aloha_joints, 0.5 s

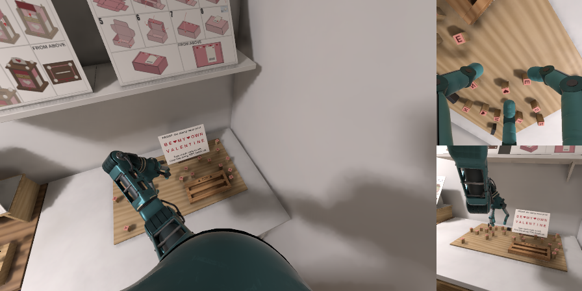R joints -51 35 76 -43 -109 -102, 435 318 138, -1 -3 -100, -73 69 -1, 65, tips 0 -48 153, 32 18 153, -32 19 153. Torso joints 715. Base. Camera 107 7 825, 64 6 -76, 9 -100 0
[-0.884, 0.608, 1.319, -0.757, -1.902, -1.774, 0.44, 0.000, -0.048, 0.153, 0.032, 0.018, 0.153, -0.032, 0.019, 0.153, 0.715, 0.000, 0.000, 0.000]

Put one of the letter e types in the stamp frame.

[-1.025, 0.664, 1.114, -0.716, -1.801, -1.620, 0.23, 0.000, -0.033, 0.152, 0.018, 0.011, 0.151, -0.018, 0.011, 0.151, 0.715, 0.000, 0.000, 0.000]
